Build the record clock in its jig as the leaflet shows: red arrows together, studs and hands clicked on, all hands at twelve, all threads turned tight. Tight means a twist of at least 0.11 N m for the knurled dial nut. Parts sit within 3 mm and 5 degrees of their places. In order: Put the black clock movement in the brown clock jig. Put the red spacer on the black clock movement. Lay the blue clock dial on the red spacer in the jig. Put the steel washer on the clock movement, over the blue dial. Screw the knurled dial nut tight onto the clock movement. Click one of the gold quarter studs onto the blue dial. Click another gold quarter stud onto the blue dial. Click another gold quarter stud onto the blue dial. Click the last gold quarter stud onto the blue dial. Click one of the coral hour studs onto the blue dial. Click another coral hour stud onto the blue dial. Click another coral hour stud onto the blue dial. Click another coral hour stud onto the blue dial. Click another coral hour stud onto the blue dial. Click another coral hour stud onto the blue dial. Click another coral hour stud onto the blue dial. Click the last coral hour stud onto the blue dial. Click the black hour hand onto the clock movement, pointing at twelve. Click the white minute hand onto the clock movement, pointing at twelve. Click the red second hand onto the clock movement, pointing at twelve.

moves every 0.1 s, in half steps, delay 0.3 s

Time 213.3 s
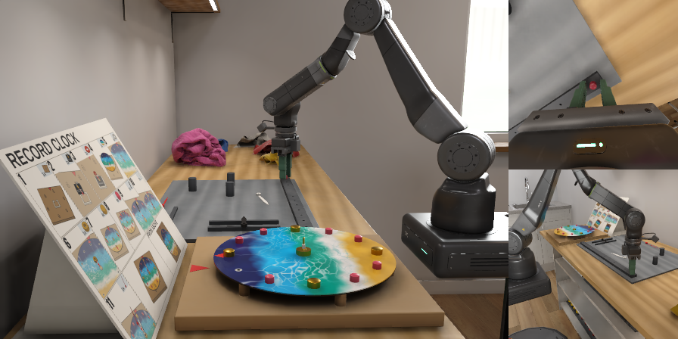C511 R523579626500600500548500588025e573460575

R502498499
hold
hold
hold
hold
hold
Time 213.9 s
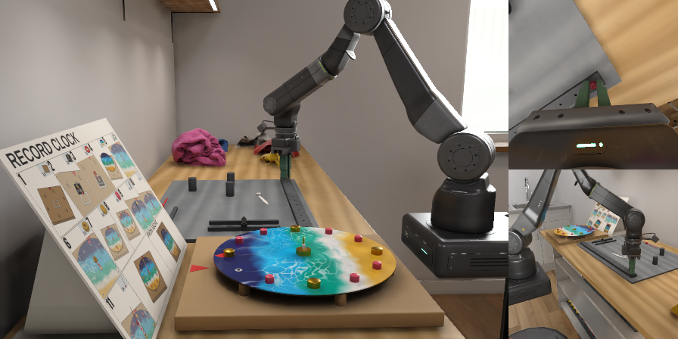C511 R524579626500600500548500588013e573460575

R503478497500500500490
R501456494
R499432480
R496422460
R489436426
R485460399
R482480386
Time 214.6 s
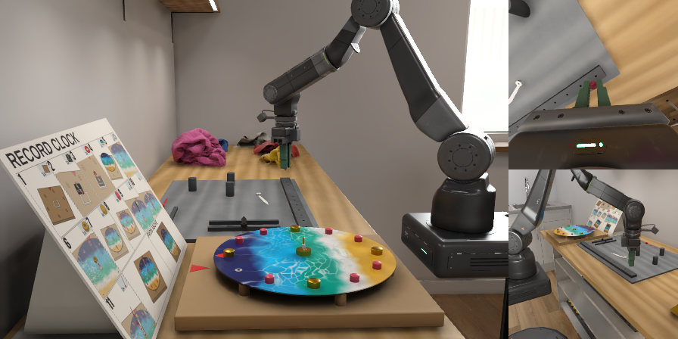C511 R523568623500600500548500588012e577457572

R482492383
R483498380
R483500380
R482498383
R482498383
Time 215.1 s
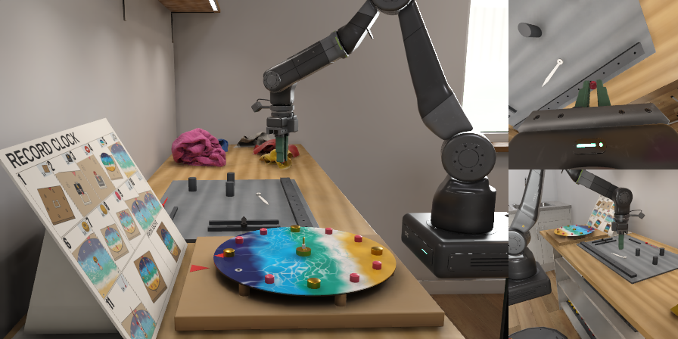C511 R518560591500600500548499588012e584449553

R481498381
R483500380
R484500382
R482500383
R482500383
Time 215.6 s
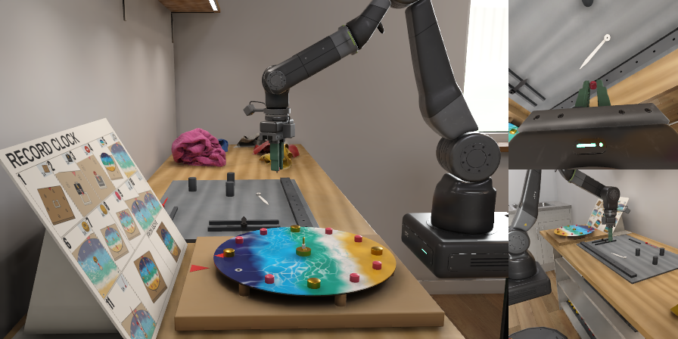C511 R513560562500600501548499588012e585447543

R482498383
R480498383
R480500383
R482500383
R482498383
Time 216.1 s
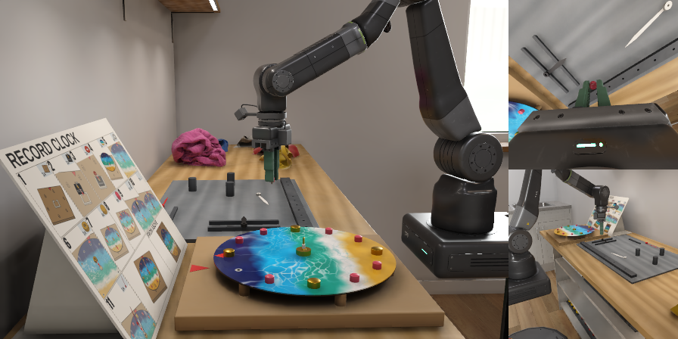C511 R508560529500600501548499588012e584448531

R482498383
R482500383
R481500384
R481498384
R482498383
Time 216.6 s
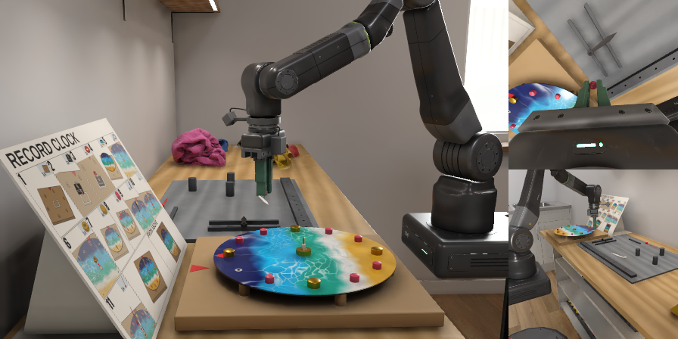C511 R503560493500600500548499588012e579454514

R484498385
R482498386
R482500386
R484500385
R483498387
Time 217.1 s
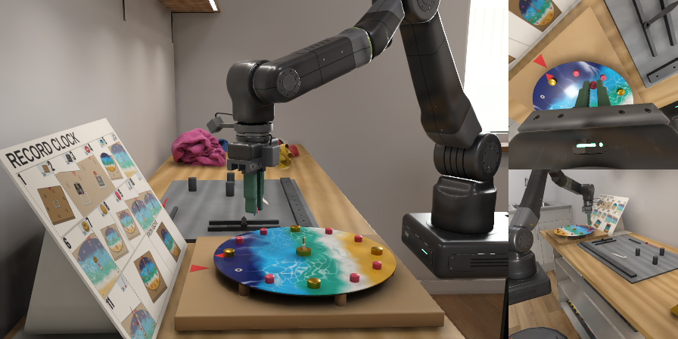C511 R498560463500600501548499588012e574461501

R484500397
R486506413
R493518447
R499528480
R502518499
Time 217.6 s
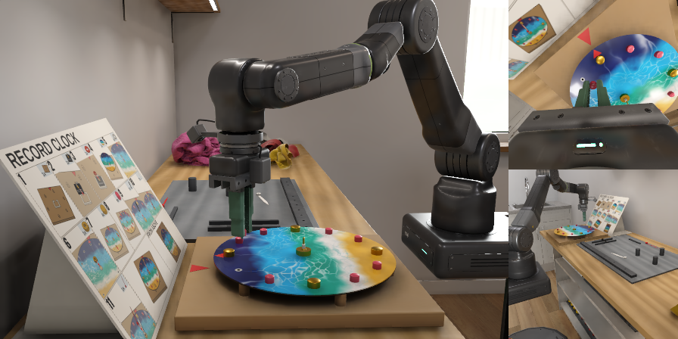C511 R493561432501600500548499588012e568477483

hold
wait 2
R501500502
R501508502
R501522504
R501528504
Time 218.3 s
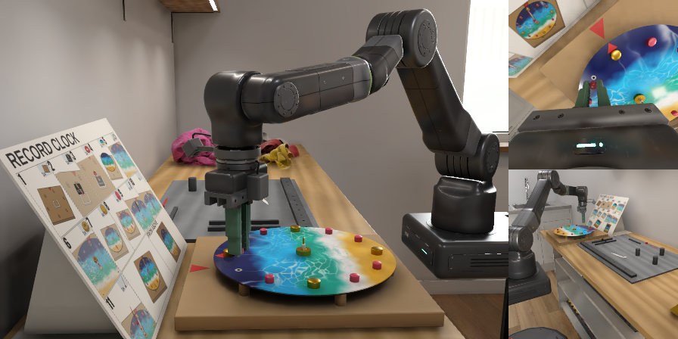C511 R492565427500600500548500588012e566483478

R501524504
R503512503
R501504502
hold
hold
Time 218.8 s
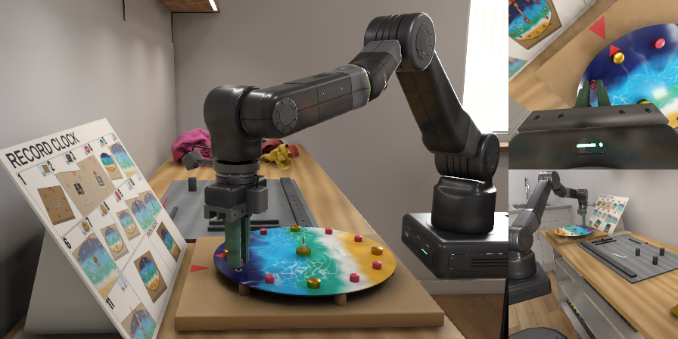C511 R492571428500600500548500588012e565484478

hold
hold
R503498503
R504496505
hold
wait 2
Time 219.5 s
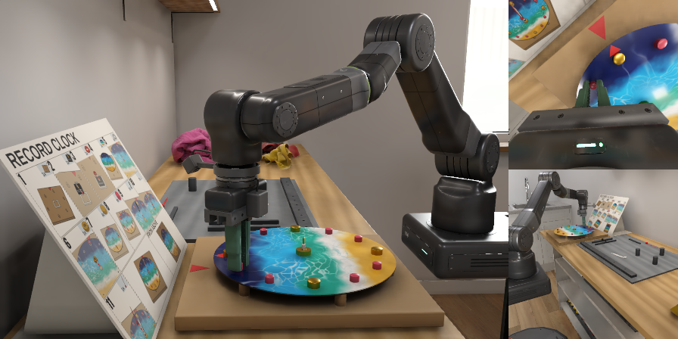C511 R492572428500600500548500588012e565485477

R503504503
R503512503
R501514502
R501520502
hold
R503518503
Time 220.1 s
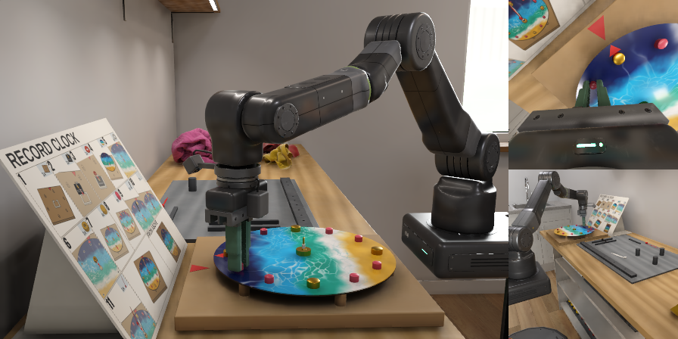C511 R492572428500600500548501588012e565484478

R503510503
R503502503500500500513
R503500503
hold
hold
hold
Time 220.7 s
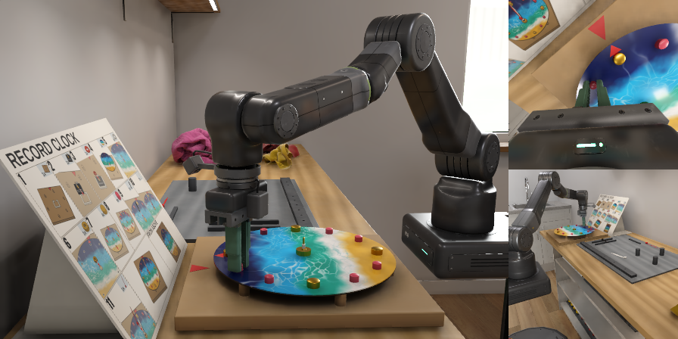C511 R492572428500600500548501588012e565484478

hold
R503478503
R502462509500502500496
R502462534500512500500
R502472563500524500500
R503482590500534500500
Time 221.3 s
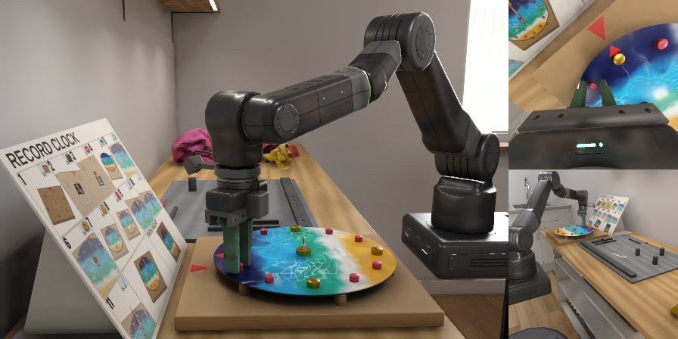C511 R492571428500600500548500588025e565484478

R503492608500540500500
R504498616500542500500
R504498616500544500500
R504498616502544499500
R504498616502544499500
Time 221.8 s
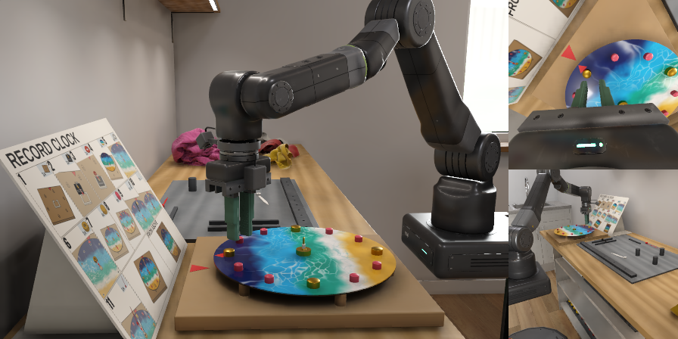C511 R492565447500600500568501573021e568472489

R504498616500544500500
R504498616501544502500
R504498613501542502500
R504500607500540500500
R502512586502532499500
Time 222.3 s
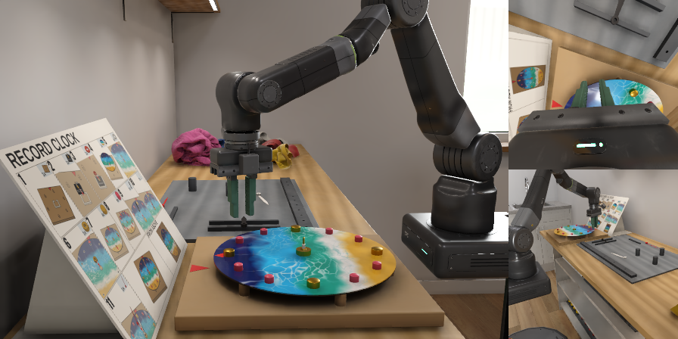C511 R492565479500600499592500538021e570462506

R501526558502522499500
R501534530500512500500
R503534510
R503520500
hold
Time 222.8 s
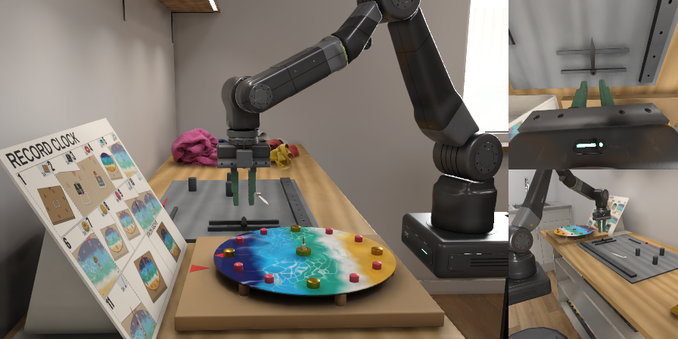C511 R493568504500600500600500506021e569459517

R501498502
hold
R501502502
R503514500
R503526500500502500500
R500528500
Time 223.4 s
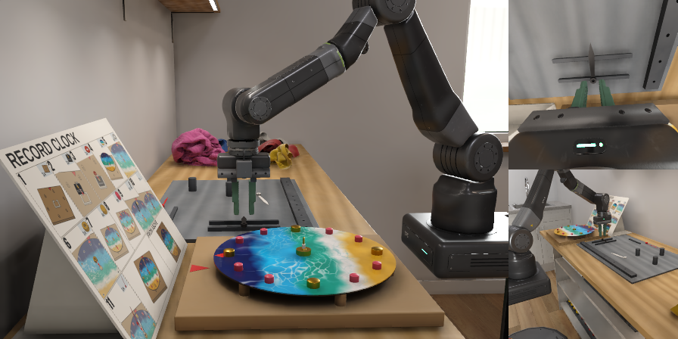C511 R493573505500600500600500504021e567460517

R500522500
R503512500
hold
hold
R501498502500500500487
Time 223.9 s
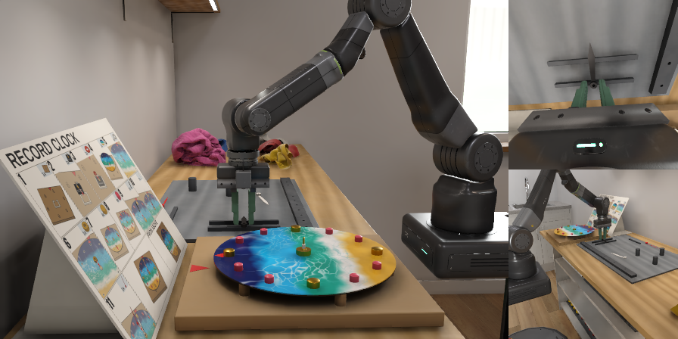C511 R493579505500600500600500503021e564462515

hold
hold
hold
hold
hold
R501498502500500500494
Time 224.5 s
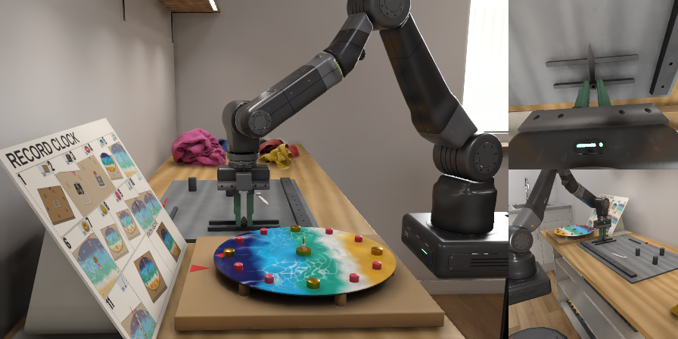C511 R493580505500600500600500503013e564463515

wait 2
R503478500
R503454497
R507428489
R512412477
R520418461500492500500
R524436450500480500500
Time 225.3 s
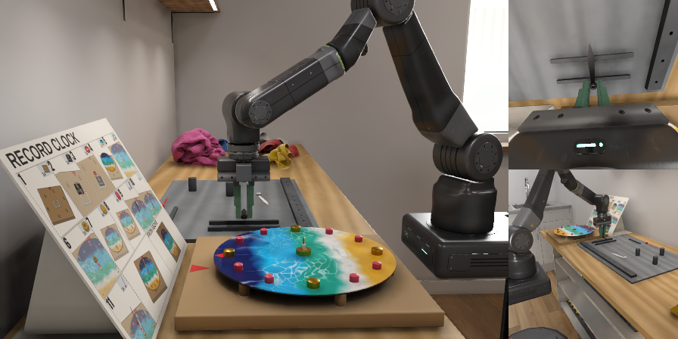C511 R493573504500600500600500503013e567461516

R522458448500462500500
R522474451500444500500
R526486443500436500500
R531490434500434500500
R535494423500434500500
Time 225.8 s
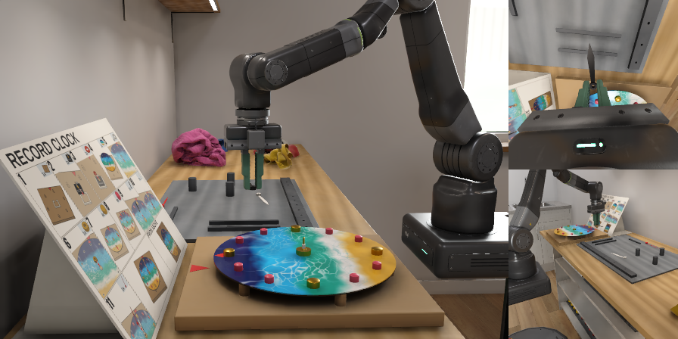C511 R499555491500600500595500531013e578454514

R537496416500436500500
R538498413499436498500
R540500413499434498500
R540500413500434500500
R539498414500436500500
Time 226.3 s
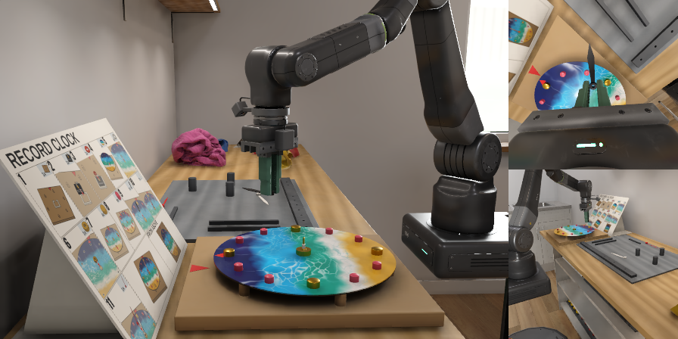C511 R508554469500600500558500581013e583454505

R535500423499440498500
R530504435497448500500
R520518461498468501500
R510528484
R503520497
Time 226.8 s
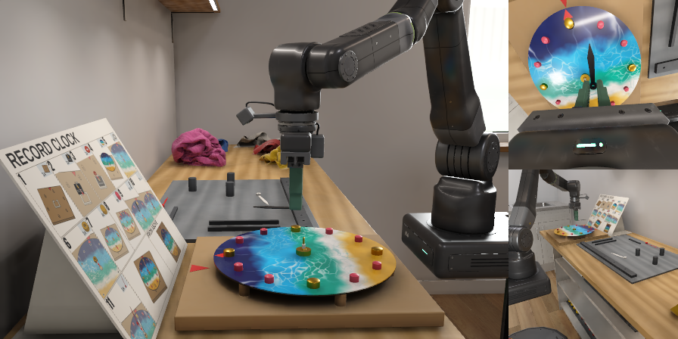C511 R517554448500600501508499600013e586457497

R501506502
hold
hold
R503514500500498500500
R503530500
R503536500
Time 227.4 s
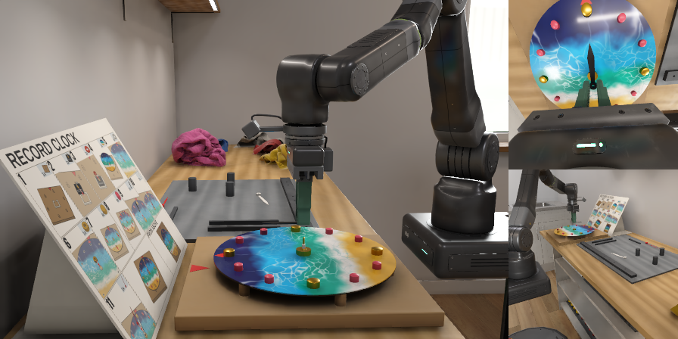C511 R518559444499600500498500600013e586458493

R501532502
R501524502
R501516502
hold
hold
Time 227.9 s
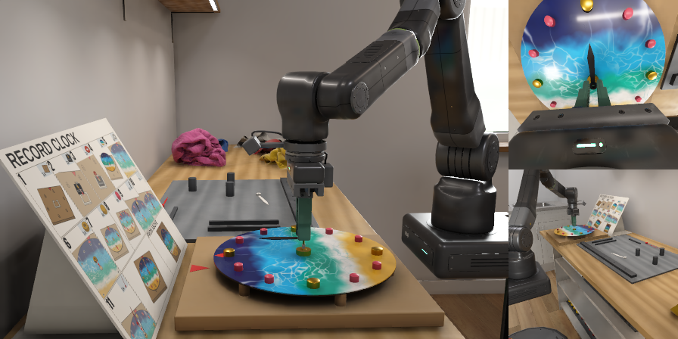C511 R519567444500600500498500600013e583461491

hold
R501504502
R501512502
R501516502
R501518502
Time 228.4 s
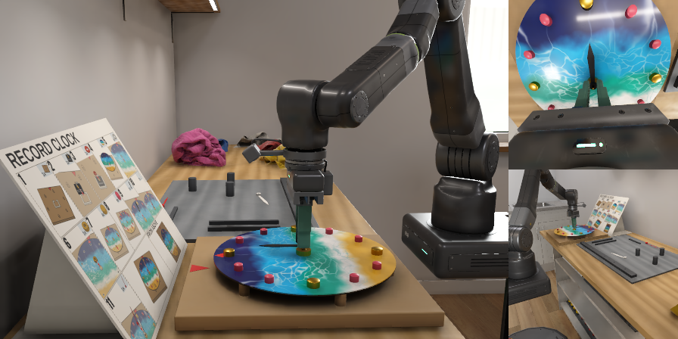C511 R519569444500600500498500600013e583462490

R501520502
hold
hold
hold
R503504503
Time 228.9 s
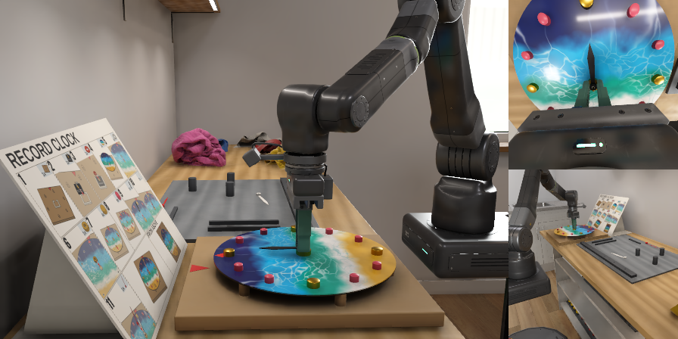C511 R518571444499600500498500600013e582462490

R503496503
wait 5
R501496502500500500513
hold
hold
hold
hold
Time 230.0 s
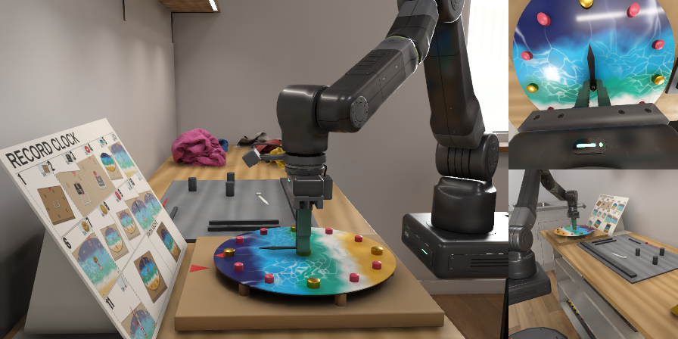C511 R518571444499600500497500600013e583462490

hold
R504480502
R503462507500498500496
R498460535500488500500
R493470568500476500500
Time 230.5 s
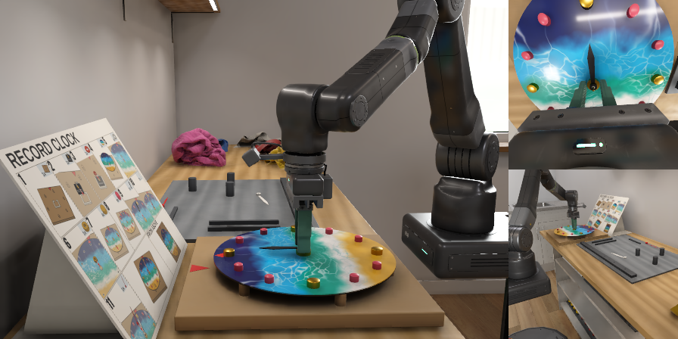C511 R518570444500600500498500600026e583462490

R490482596499466498500
R490494614500460500500
R487498621500456500500
R487498621500456500500
R487498621503456500500
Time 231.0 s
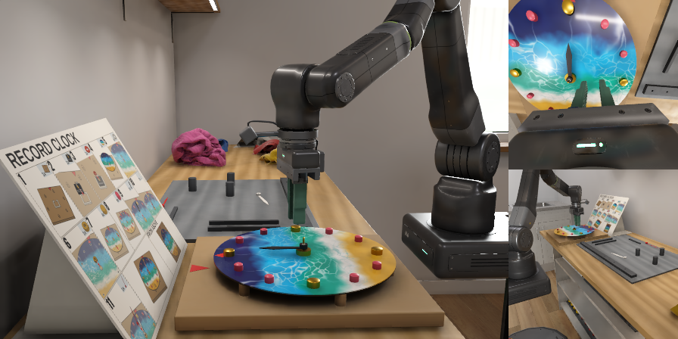C511 R516562464500600499473501596022e585455502

R487498621503456500500
R487500621501456502500
R489500620501456502500
R489498620501456502500
R487498621502456499500
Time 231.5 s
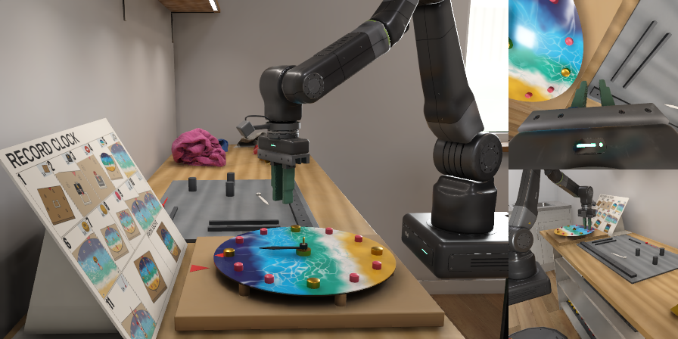C511 R512562493500600500439500579022e585451514

R487498621502456499500
R486498619501456502500
R486498619501456502500
R489500620503456500500
R489500620503456500500
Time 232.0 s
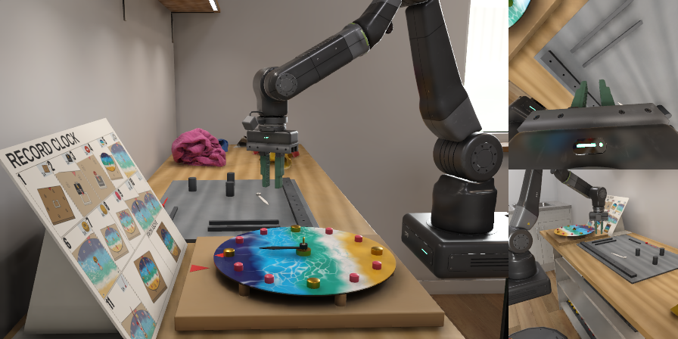C511 R508562530500600499410500543022e583449530

R486498619500456500500
R486498619500458500500
R487500614501458502500
R490504596503458500500
R494514575503462500500
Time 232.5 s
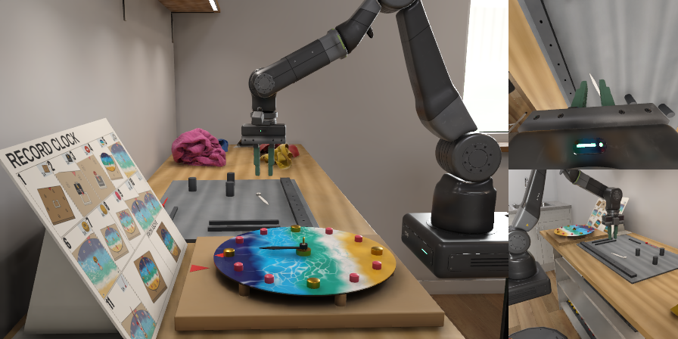C511 R504562563500600499400500503022e577451543

R494534553501478502500
R497552538
R498552520
R499540506
R503520500
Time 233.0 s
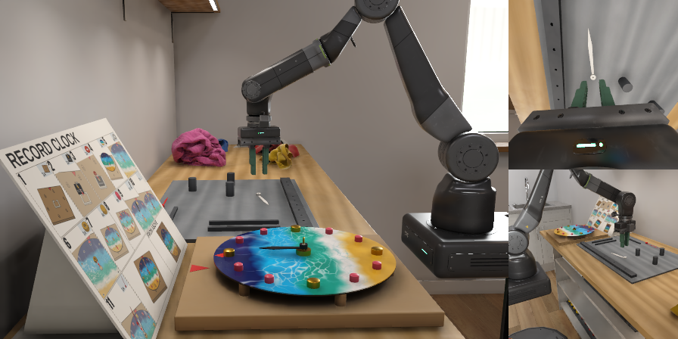C511 R502570583500600499403500477022e570456552

hold
R502500499
hold
hold
hold
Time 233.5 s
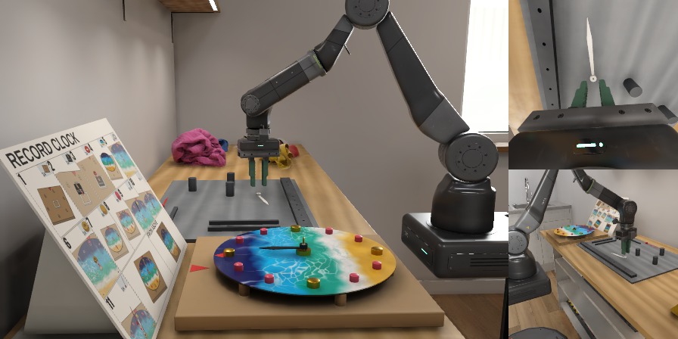C511 R502576584500600500403500477022e567458553

R502498496
hold
hold
hold
R503514497500498500500
R503528497
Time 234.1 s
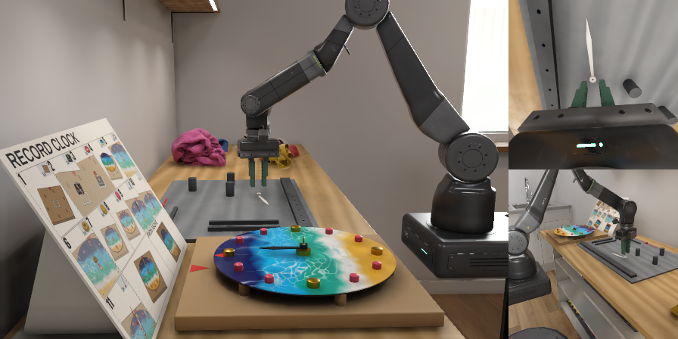C511 R502576583500600500403500477022e567458553

R503528500
R503520500
R502510499
R502502499
hold
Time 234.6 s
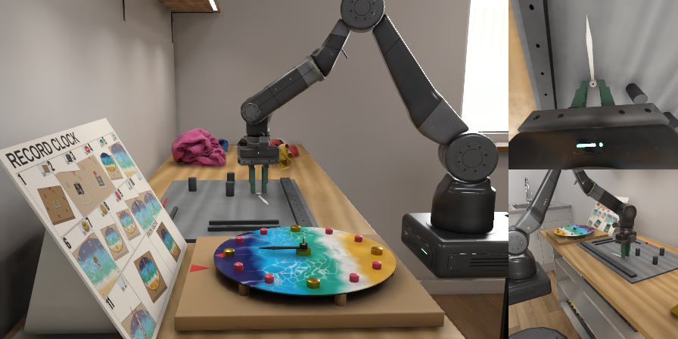C511 R502581583500600500403500476022e564460553

R502498499500500500487
hold
hold
hold
R503500500500500500495
hold
